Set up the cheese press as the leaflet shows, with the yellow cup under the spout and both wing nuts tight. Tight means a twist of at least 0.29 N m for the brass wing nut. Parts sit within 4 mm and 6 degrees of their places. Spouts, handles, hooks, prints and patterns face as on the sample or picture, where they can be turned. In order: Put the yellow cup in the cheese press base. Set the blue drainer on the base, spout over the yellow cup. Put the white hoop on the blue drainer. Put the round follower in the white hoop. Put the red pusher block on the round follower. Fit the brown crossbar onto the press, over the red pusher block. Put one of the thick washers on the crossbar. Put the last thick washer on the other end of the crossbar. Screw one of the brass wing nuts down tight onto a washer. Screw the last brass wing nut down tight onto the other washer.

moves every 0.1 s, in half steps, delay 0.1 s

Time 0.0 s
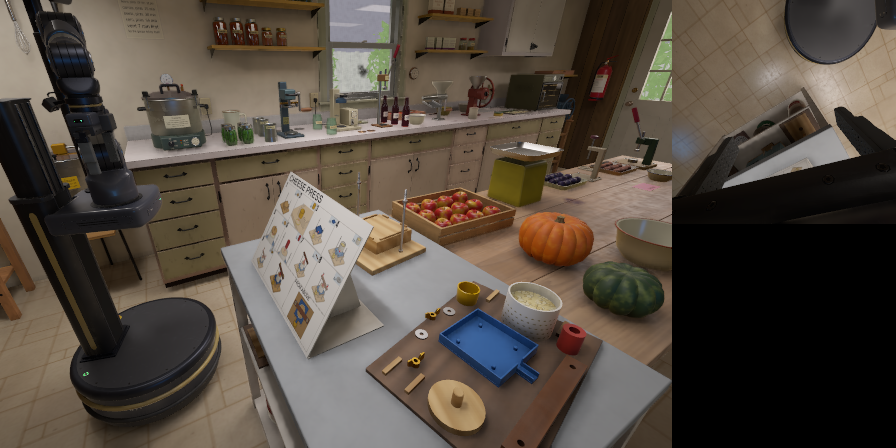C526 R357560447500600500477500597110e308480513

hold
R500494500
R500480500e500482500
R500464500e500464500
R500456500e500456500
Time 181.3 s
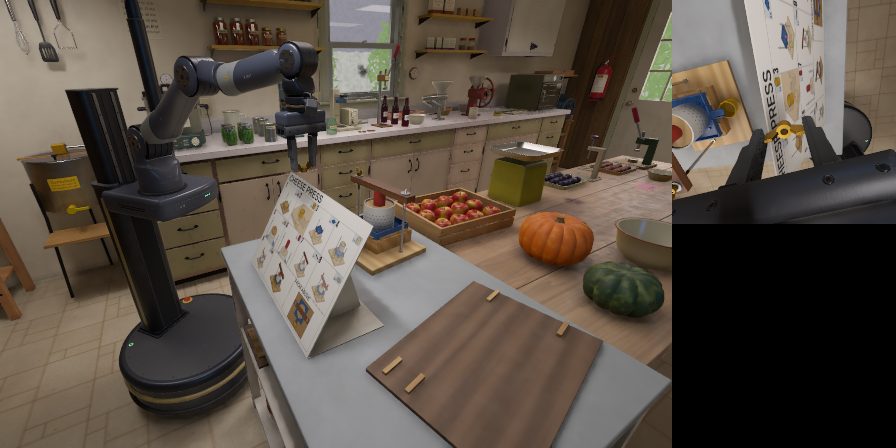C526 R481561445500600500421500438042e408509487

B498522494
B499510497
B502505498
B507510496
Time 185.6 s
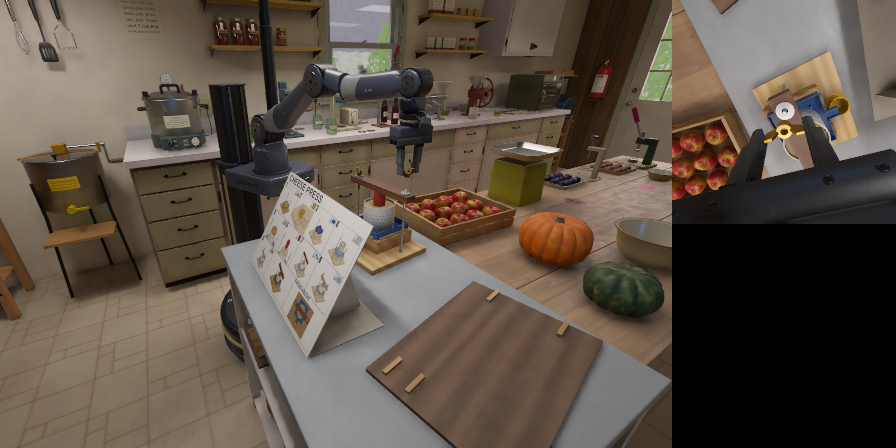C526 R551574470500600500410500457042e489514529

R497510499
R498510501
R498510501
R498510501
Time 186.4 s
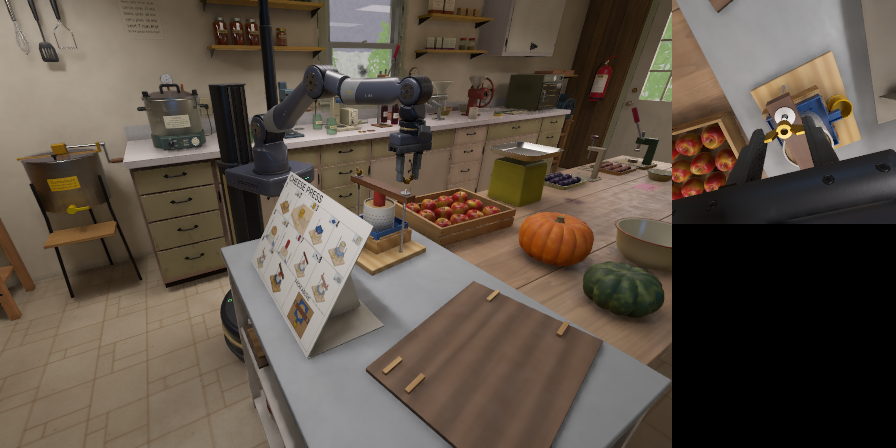C526 R551579470500600500410500457042e489515528

R496508502
R496508502
R498508501
R498510501
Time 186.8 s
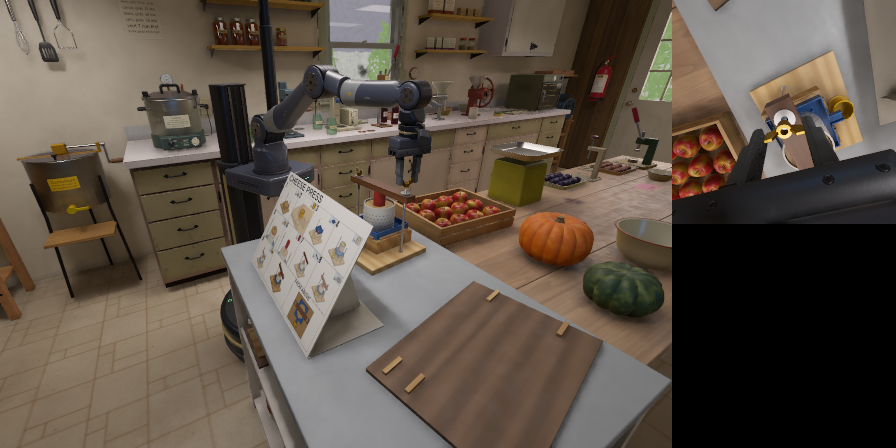C526 R550581470500600500410500457042e489514528

R498510501
R498510501
R498510501
R498508501
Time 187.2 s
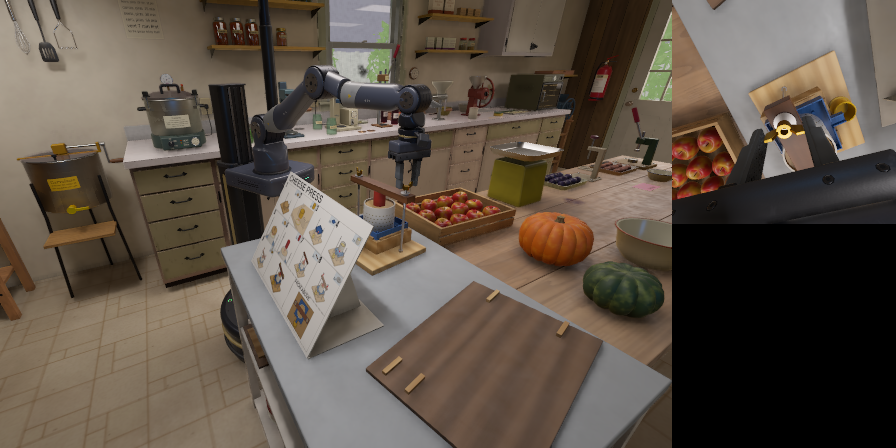C526 R551584470500600500410500457042e489515528

hold
hold
R498500501500528500504
R498500501500558500500
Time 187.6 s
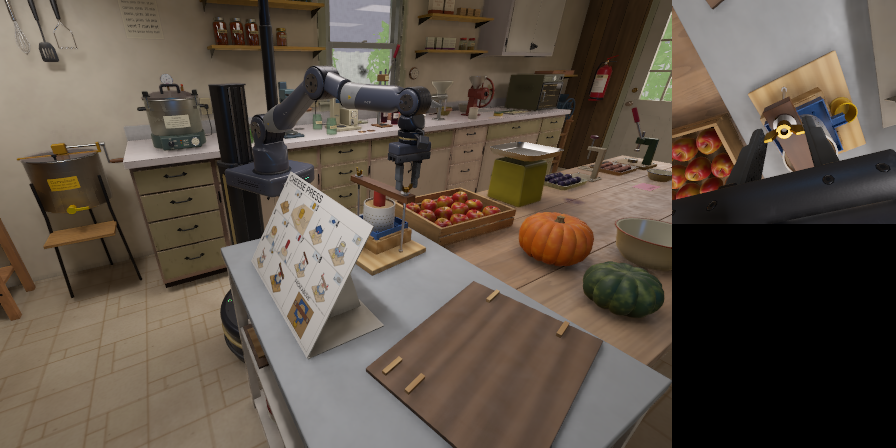C526 R551585470500600500410500457042e489515528

R498500501500584500500
R498500501500600500500
R498500501500608500500
R498500501500610500500
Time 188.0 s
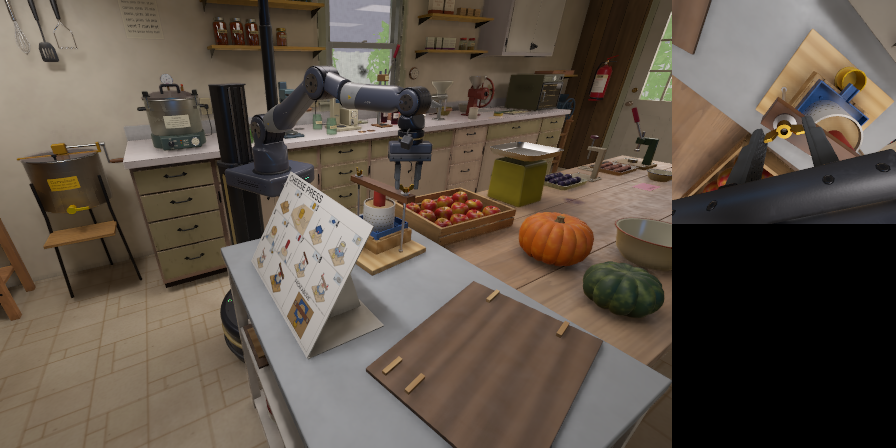C526 R550585470500600500401500514042e489515528

R498500501500612500500
R498500501500612500500
R498500501500610500500
R498500501500610500500
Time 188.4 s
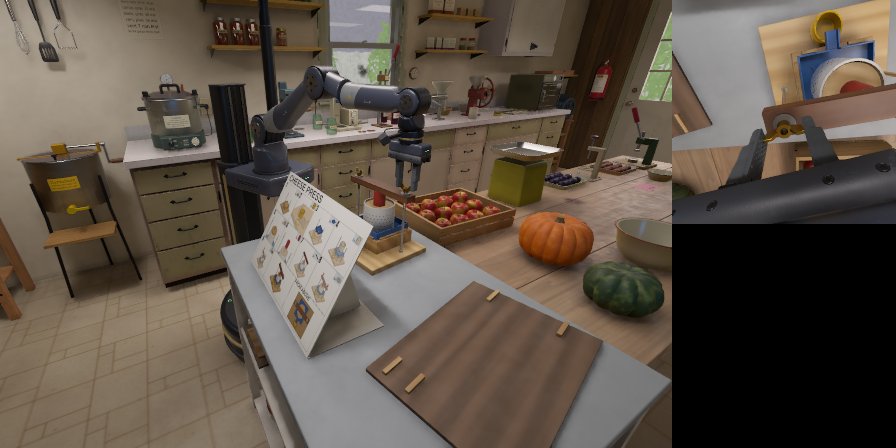C526 R550585470500600500443500582042e489515528

R498500501500610500500
R498500501500610500500
R498500501500610500500
R498500501500610500500
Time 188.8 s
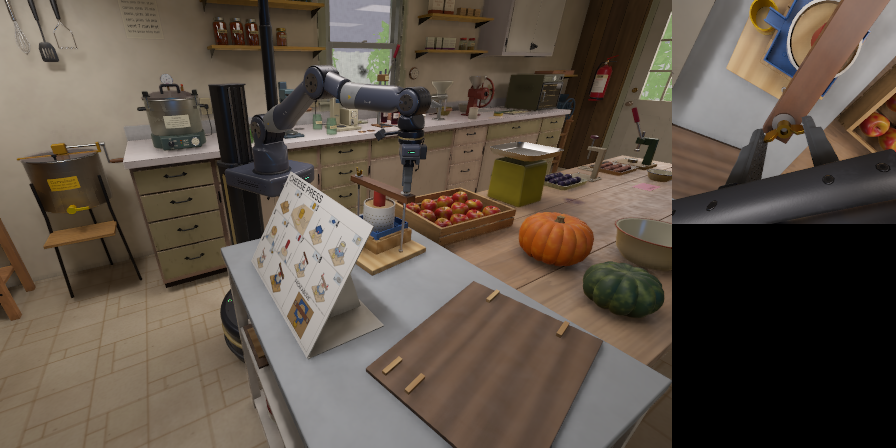C526 R550585470500600499523501597042e489515528

R498500501500610500500
R498500501500608500500
R498500501500610500500
R498500501500610500500
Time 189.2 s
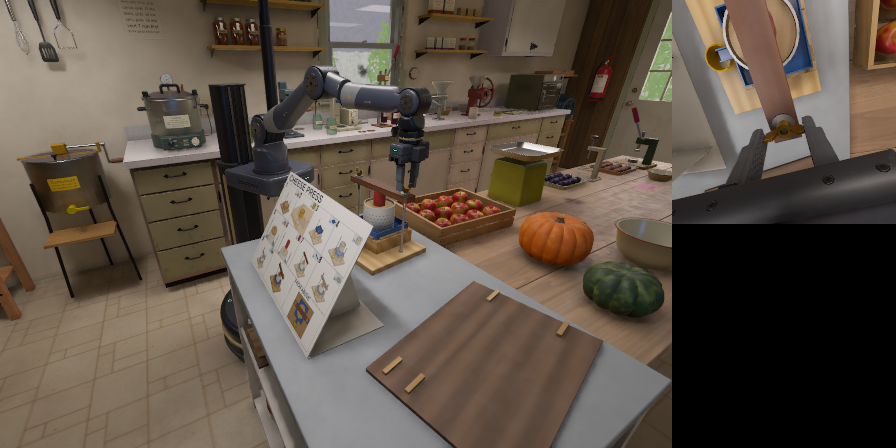C526 R550585470499600500587501549042e490515528

R497500499500610500500
R497500499500610500500
R497500499500612500500
R497500499500612500500
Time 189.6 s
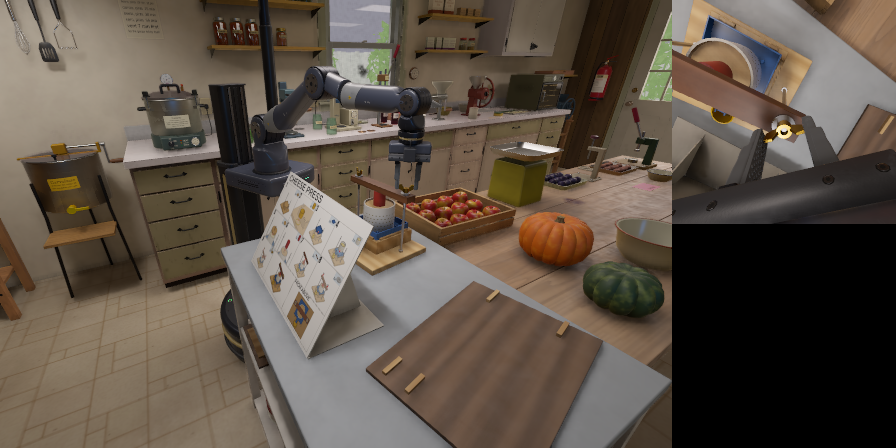C526 R550585470499600500595501470042e490515528

R497498499500610500500
R497498499500610500500
R497498499500610500500
R497498499500610500500
